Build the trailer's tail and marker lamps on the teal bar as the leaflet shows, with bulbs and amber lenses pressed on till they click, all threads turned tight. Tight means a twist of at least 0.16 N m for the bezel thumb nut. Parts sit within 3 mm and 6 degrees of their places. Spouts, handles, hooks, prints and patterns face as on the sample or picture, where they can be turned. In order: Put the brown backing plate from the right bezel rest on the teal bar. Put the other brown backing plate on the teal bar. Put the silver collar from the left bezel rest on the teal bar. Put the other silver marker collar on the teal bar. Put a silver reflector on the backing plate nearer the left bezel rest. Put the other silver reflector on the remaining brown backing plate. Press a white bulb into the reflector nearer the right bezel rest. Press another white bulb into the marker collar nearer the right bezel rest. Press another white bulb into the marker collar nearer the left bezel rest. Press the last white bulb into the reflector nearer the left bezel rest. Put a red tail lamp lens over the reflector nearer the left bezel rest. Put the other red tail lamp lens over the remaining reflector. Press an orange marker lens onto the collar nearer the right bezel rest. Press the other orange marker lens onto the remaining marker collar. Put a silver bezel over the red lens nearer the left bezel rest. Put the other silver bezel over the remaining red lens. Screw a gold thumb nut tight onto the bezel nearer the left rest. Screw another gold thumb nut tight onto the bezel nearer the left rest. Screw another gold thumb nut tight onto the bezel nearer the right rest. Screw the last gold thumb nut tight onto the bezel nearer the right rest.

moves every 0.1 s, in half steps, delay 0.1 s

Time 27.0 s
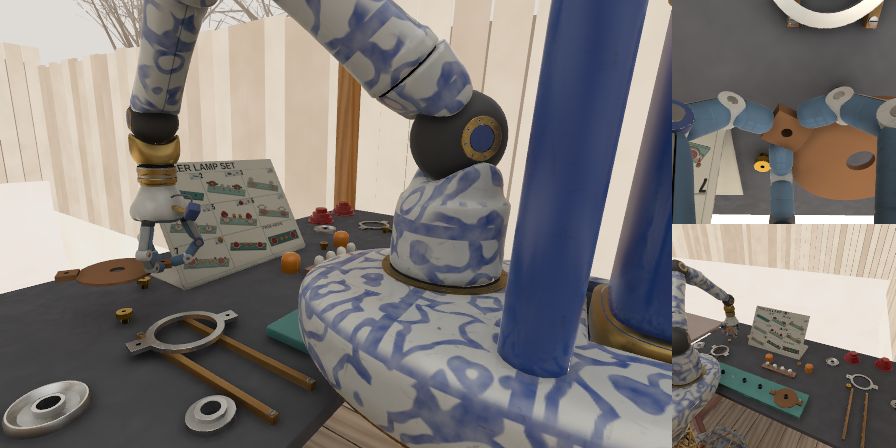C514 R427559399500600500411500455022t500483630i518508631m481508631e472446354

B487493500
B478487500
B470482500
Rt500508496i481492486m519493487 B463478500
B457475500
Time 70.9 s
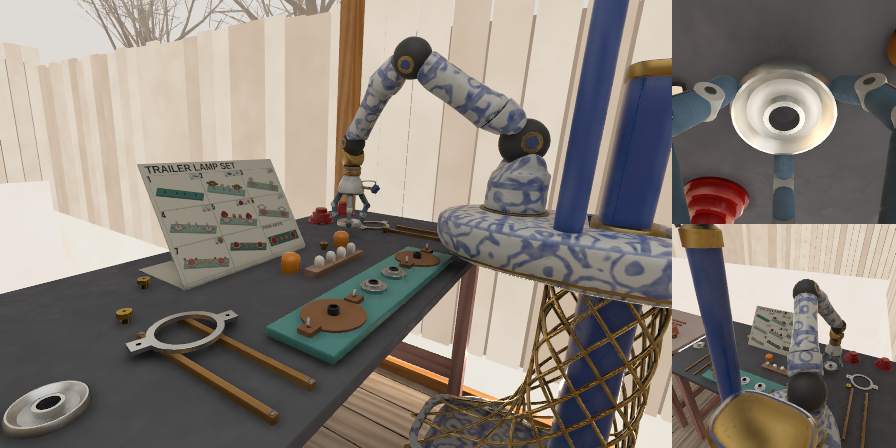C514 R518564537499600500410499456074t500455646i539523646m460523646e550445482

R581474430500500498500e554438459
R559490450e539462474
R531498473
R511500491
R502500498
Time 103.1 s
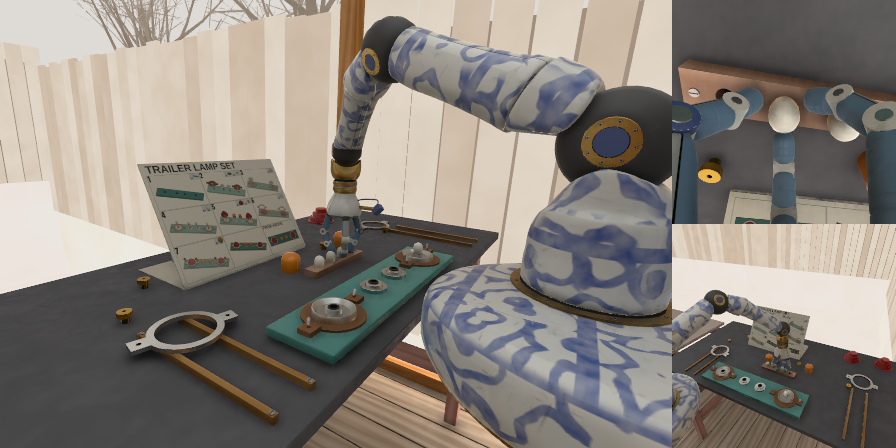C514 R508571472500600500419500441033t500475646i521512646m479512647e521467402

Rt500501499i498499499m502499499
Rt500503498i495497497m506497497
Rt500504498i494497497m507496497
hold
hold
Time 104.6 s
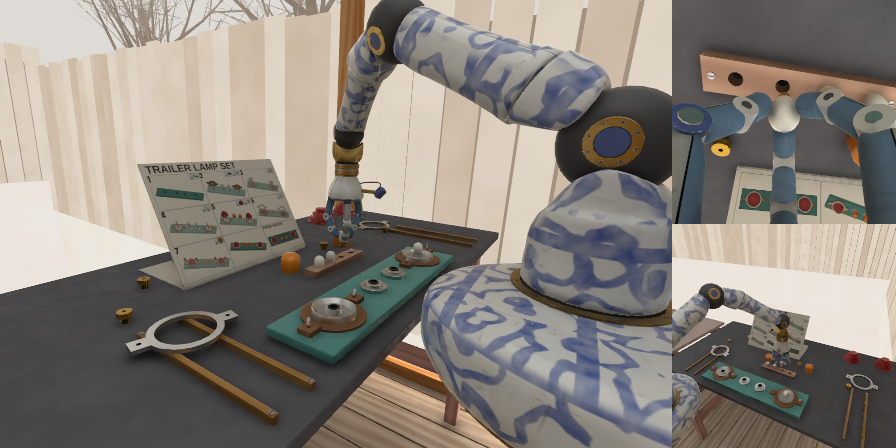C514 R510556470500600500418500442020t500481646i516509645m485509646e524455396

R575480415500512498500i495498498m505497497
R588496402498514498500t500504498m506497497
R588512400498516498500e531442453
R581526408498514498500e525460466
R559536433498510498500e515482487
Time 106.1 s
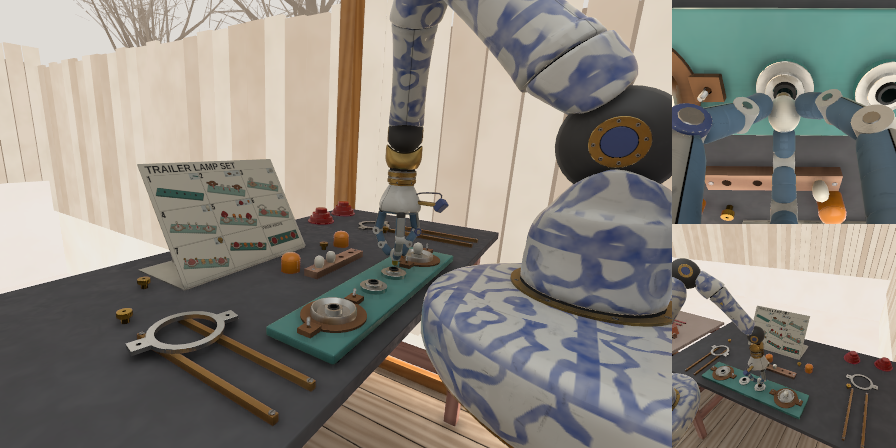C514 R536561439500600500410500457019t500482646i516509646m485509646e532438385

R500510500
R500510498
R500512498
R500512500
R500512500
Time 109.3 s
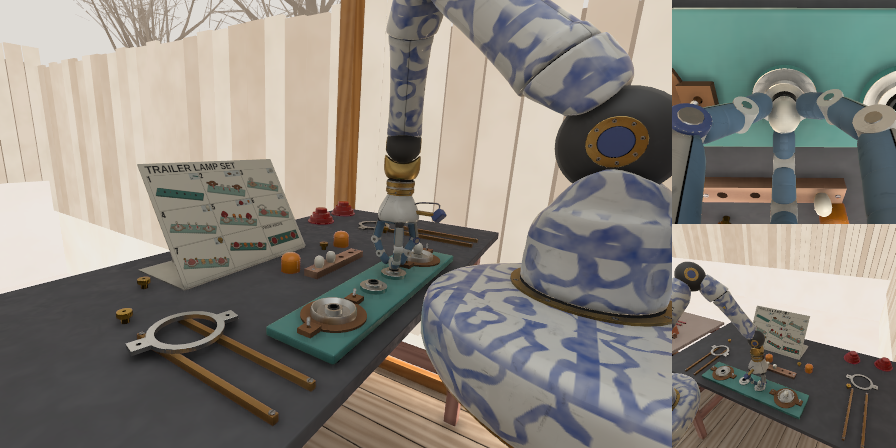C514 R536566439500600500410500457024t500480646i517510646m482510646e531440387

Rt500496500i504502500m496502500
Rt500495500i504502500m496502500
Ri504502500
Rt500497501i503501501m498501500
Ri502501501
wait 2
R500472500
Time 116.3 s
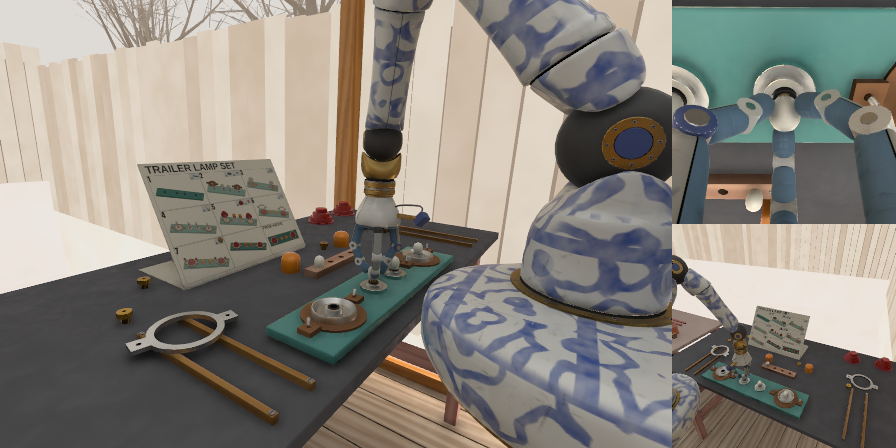C514 R523565420500600499410500456019t500483647i515509647m484509647e527435374

R500512500
R500514500t500508496i489495495m512493494
R500516500t500509496i488495495m513492494
R500498500t500511495i486493493m515491492
Ri486492493m514492493
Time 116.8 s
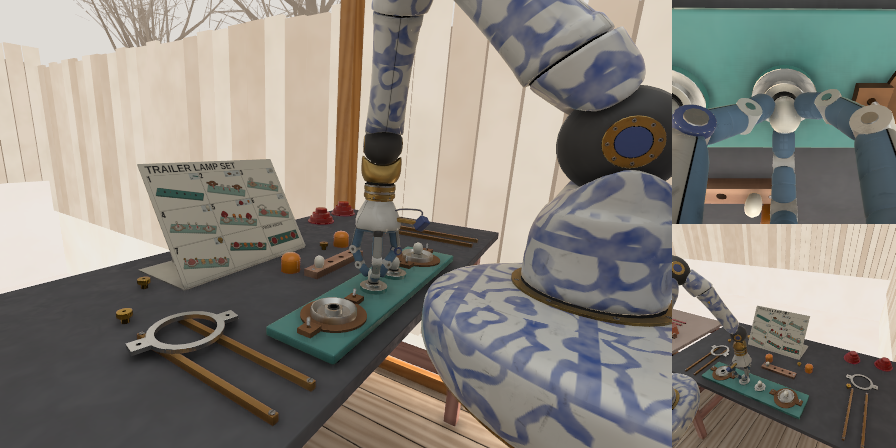C514 R523566420500600499410500456018t500484646i515508646m484509646e527436374

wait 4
R500498500t500509496i488494494m512493494
R500496500t500508496i490495495m510494495
hold
R500496500i489494495m511494495
Rt500510496i488494494m513493494
Rt500511495i486493493m514492493
R500500500m515492492
hold
Rt500511495
hold
Rt500510496i488494494m512493494
Rt500504499i495497498m505497498
Rt500499500i501500500m499500500
Ri501501500m499501500
Rt500498500i501501500m499501500
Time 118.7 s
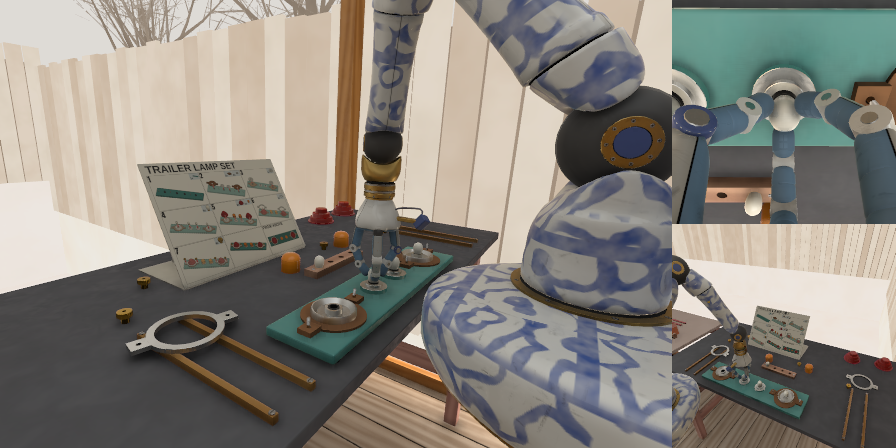C514 R523565419500600499410500456023t500481647i517509647m483510647e527435374

Rt500498500i502501500m499501500
Rt500495500i504502500m496502500
Rt500494500i505503500m495503500
hold
Ri502502500
hold
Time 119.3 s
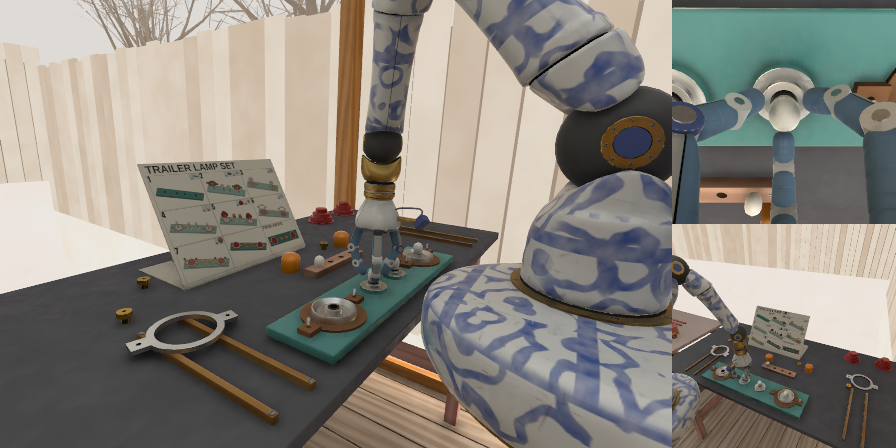C514 R523565419500600499410500456035t500475647i522513647m477513647e527435374

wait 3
R500472500
R495448506500502500500
R480442520500504500500
R461454544500508500500
R434470574500512500500
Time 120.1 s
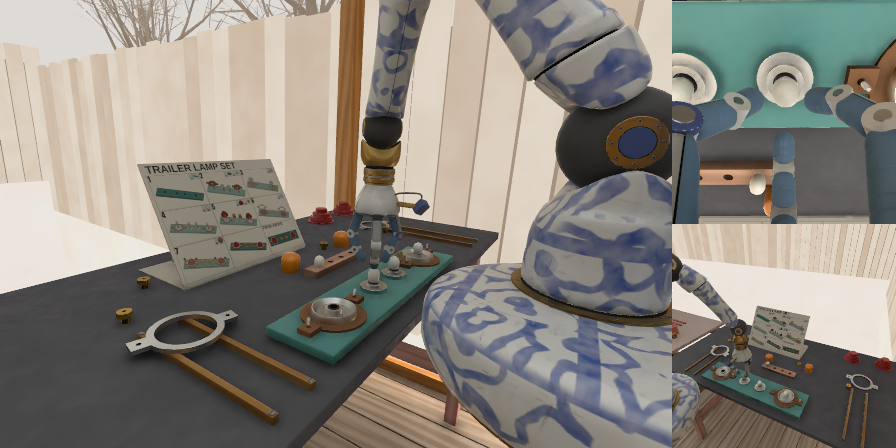C514 R520556422500600499409500458035t500475647i522513647m477513647e529433370

R414484596500516500500e447556533
R407504605500516500500e439576548
R412522600502516502500e446584557
R430528579502512502500e463572551
R452522554e476554536
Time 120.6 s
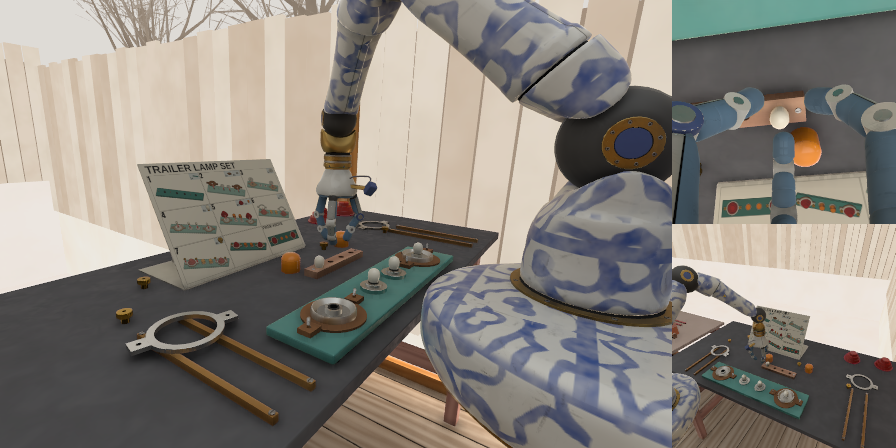C514 R499555447501600499404501471035t500475647i522513647m477513647e515451382

R475512528502502502500
hold
hold
hold
R500520498
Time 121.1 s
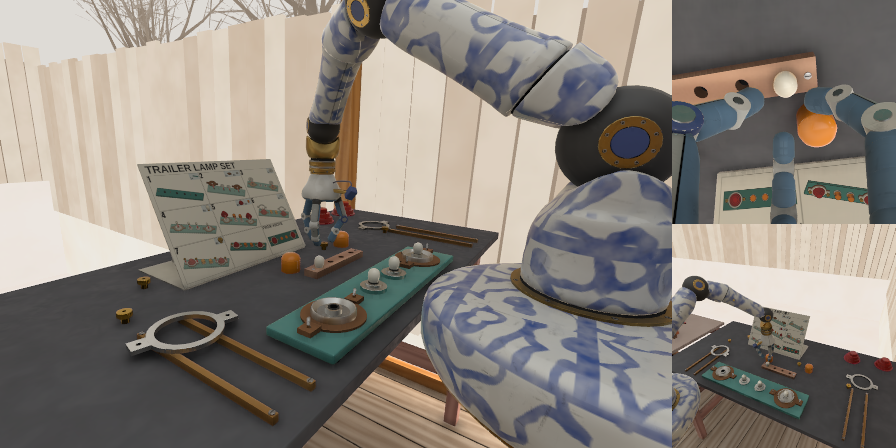C514 R494558452500600500404500472035t500475647i522513647m477513647e514455384

R498540498502500502500
R498552500
R500550500
R500542498
R500528498
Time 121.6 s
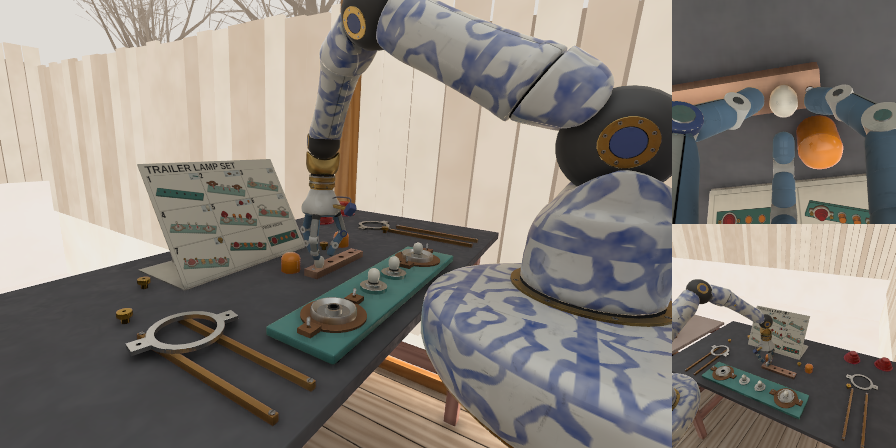C514 R494568452500600500404500472035t500475647i522513647m477513647e512460387

R500516500
hold
hold
Rt500504500i497498500m503498500
Rt500509500i492496500m508496500
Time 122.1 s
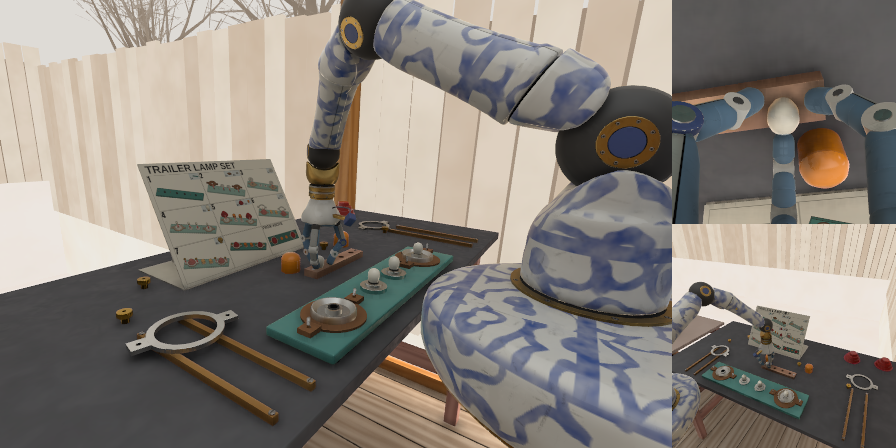C514 R494571452499600501404500472034t500476647i522513647m478512647e512461388

Rt500505499i496498499m504498499
Rt500505498i493496497m507496497
Rt500506497i492495496m509495496
Rt500504499i495497499m506497499
Rt500504499
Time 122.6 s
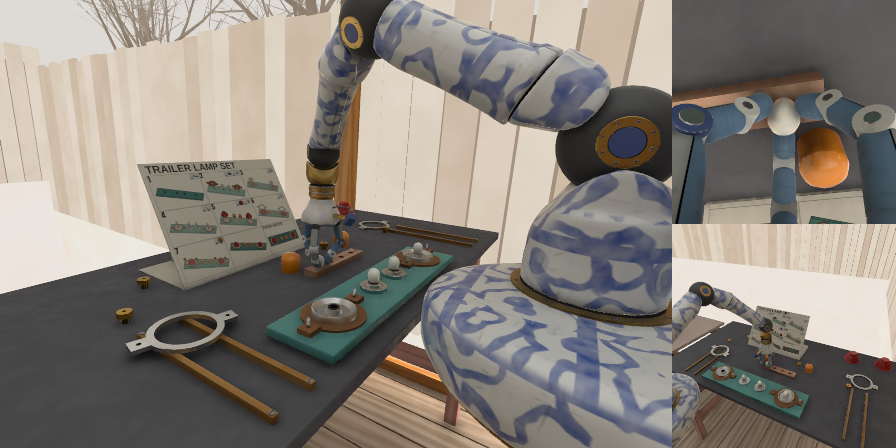C514 R494571452499600501404500472020t500482646i515509646m484509646e512461388

Rm505497498
hold
hold
R500474500i495497497
R500448498t500504498
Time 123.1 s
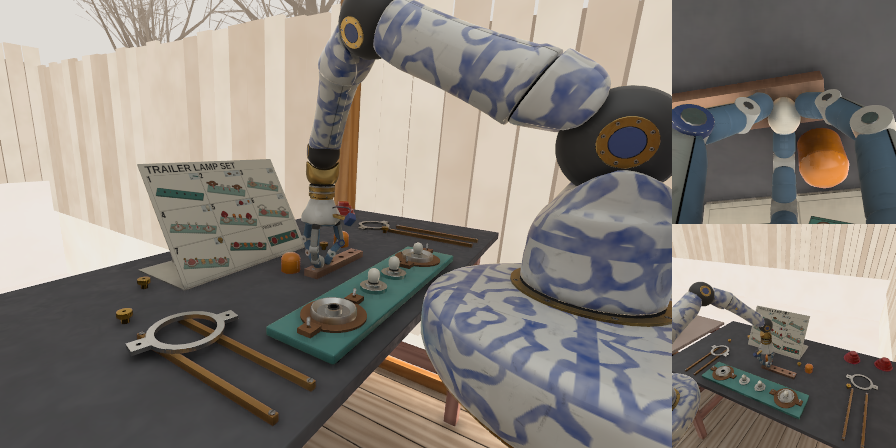C514 R494570452499600501404500472020t500482646i516509646m484509647e512460387

R503430490m505496497
R505426474498498500500i495498498e512452463
R508440440500496500500t500505498m506496497
R514458403500492500500i494497498m507496497
R518474375498490500500
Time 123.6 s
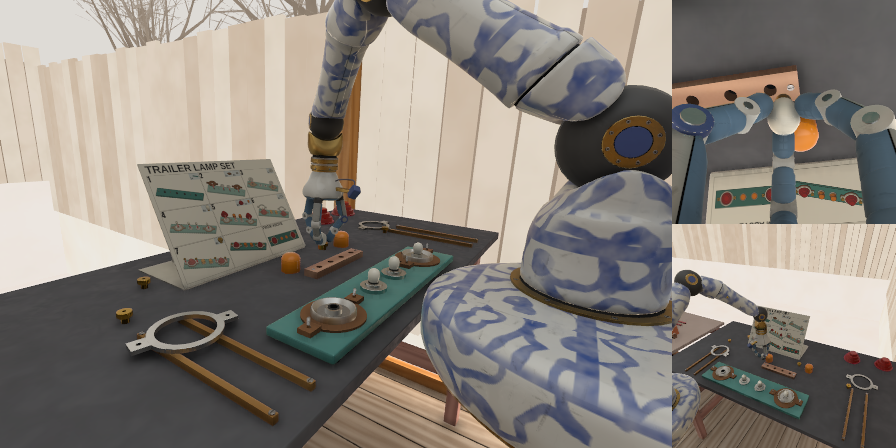C514 R496554440499600501405499470020t500482646i515509646m484509646e517445375

R520484361498488500500
R520498357498488500500e536442417
R522510355498488500500e536454423
R522524361498490500500
R519534373498490500500
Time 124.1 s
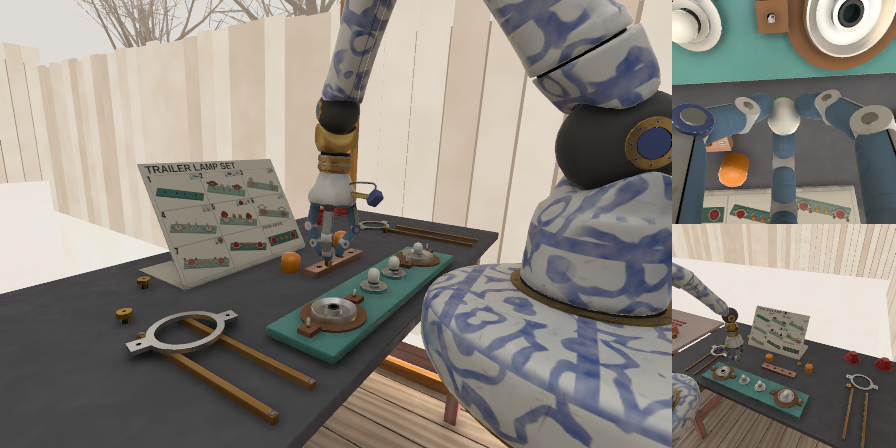C514 R501554403497600500408498460020t500482646i515509646m484509646e527430355

R513540409498492498500
R509538447
R504524478500498500500
R503508494
hold
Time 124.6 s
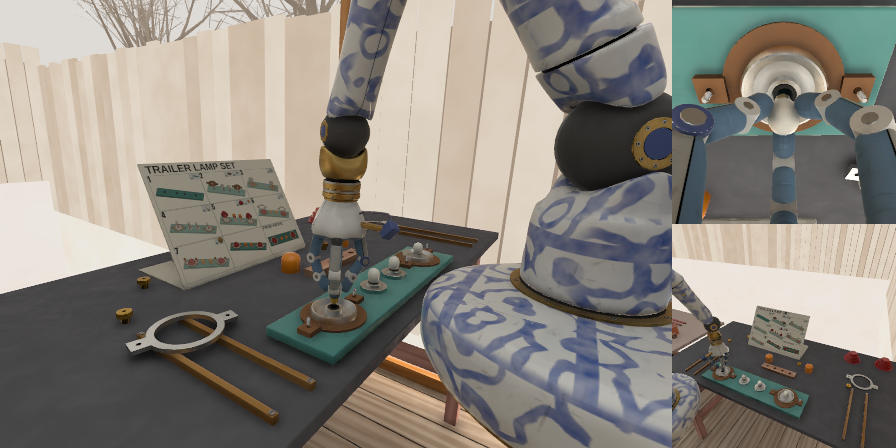C514 R503562390498600501410498456020t500482646i515509646m484509646e527430352

R500500500
R500500500498500500500t500506498i493496496m508495496
R498502500t500510496i488493494m513493494
R496502500498500500500i488493493m513492493
R498506500
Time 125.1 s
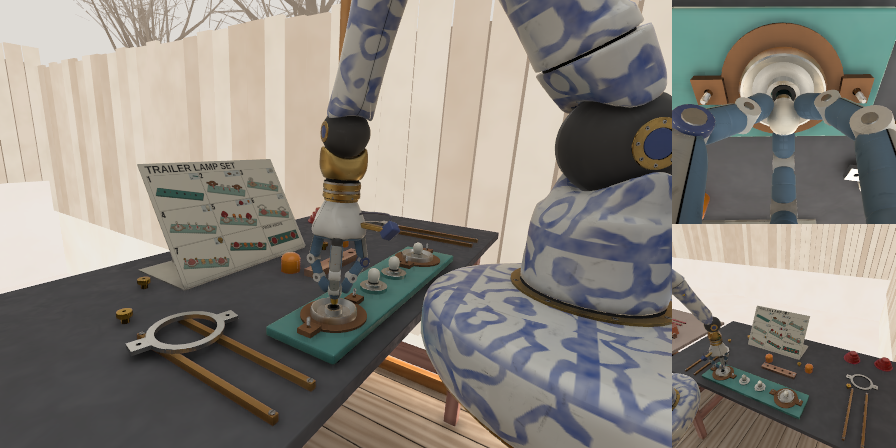C514 R503562390498600499410498457019t500483646i515508646m484509646e526430352

R500510500m513492493
R500512500
R500510502
R500510500
R500510500
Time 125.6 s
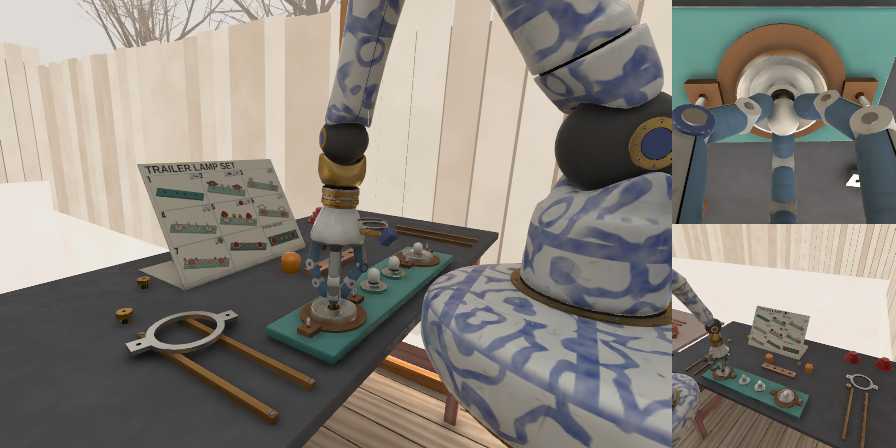C514 R503565390498600499410498457018t500483646i514508646m484509646e524432354

R500512500
R500512500
R500510500
R500512500
R500516500
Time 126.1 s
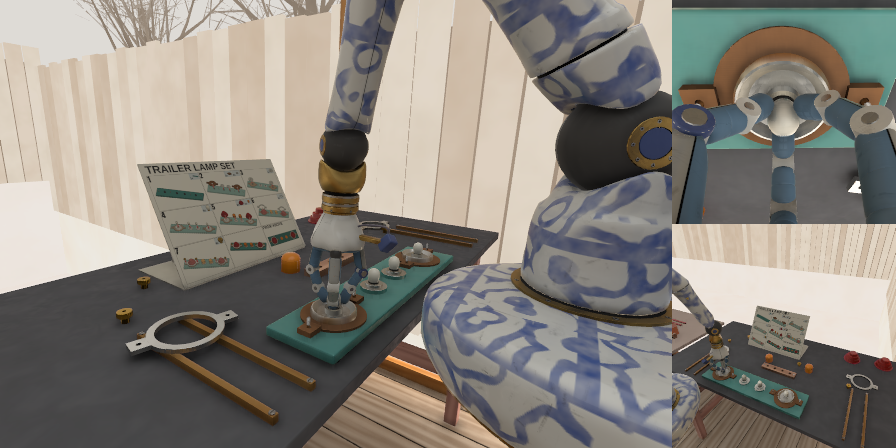C514 R503567390498600499410498457018t500483646i514508645m484508646e523433356

R500500500
hold
hold
hold
hold
hold
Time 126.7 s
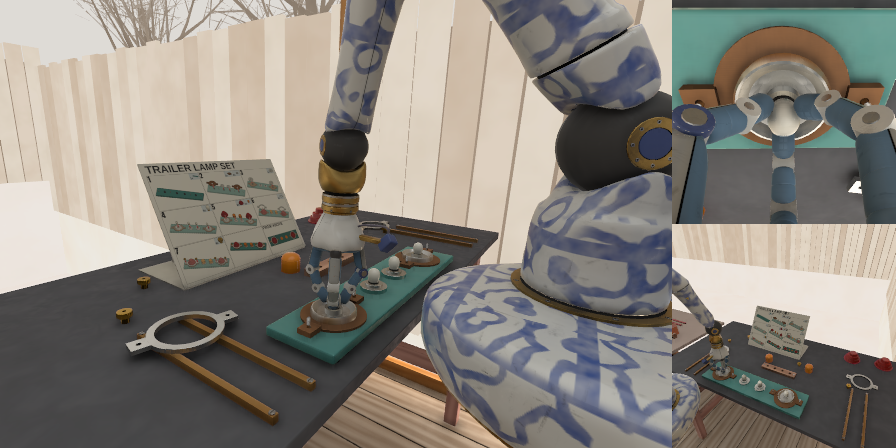C514 R503567390498600499410498456018t500483646i514508645m484509646e523433355

R500496500
R500494500
R500494500t500510495m514493493
hold
hold
R500500500
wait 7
Rt500507497i491495496m510494495
Rt500502499i497498499m503498499
Rt500499500i501500500m499500500
R500500500t500499500i501501500m499501500
Rt500498500i502501500m499501500
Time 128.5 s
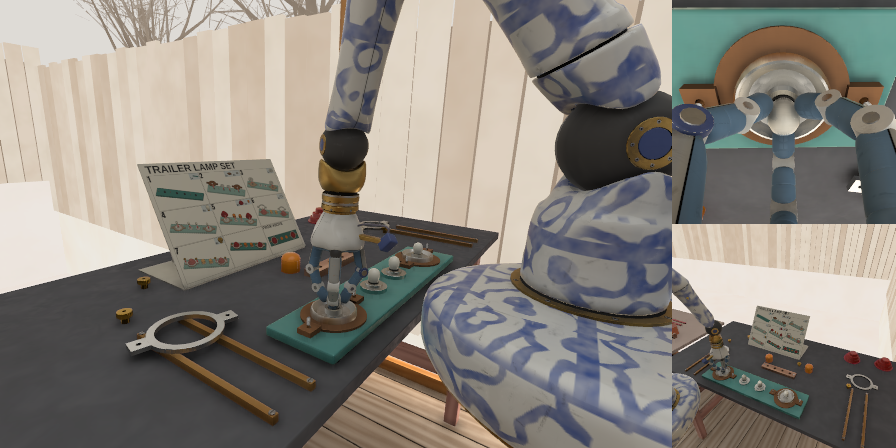C514 R503566390498600499410498457023t500481646i516509646m482510647e524433355

Rt500498500i502501500m498501500
Rt500494500i505503500m496503500
hold
Rm497502500
Ri502501501
Rt500499500
hold
